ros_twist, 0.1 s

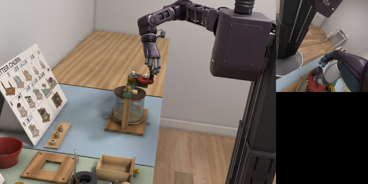R 340 -134 237, 1 -3 -100, -42 91 -3, 33, tips 12 16 105, 20 62 105, 6 61 105, -9 36 50, -18 33 45. Base. Camera 296 1268 710, 6 -92 -38, -99 -11 10

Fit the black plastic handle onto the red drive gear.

twist: {linear: {x: 0.004, y: 0.002, z: 0.027}, angular: {x: 0.00, y: 0.00, z: 0.00}}
gripper: {position: 0.033}
thumb: {thumb_x: 0.000, thumb_y: 0.000, thumb_z: 0.000}
index: {index_x: 0.000, index_y: 0.000, index_z: 0.000}
middle: {middle_x: 0.000, middle_y: 0.000, middle_z: 0.000}
ring: {ring_x: 0.000, ring_y: 0.000, ring_z: 0.000}
little: {little_x: 0.000, little_y: 0.000, little_z: 0.000}
cmd_vel: {linear: {x: 0.000, y: 0.000}, angular: {z: 0.00}}
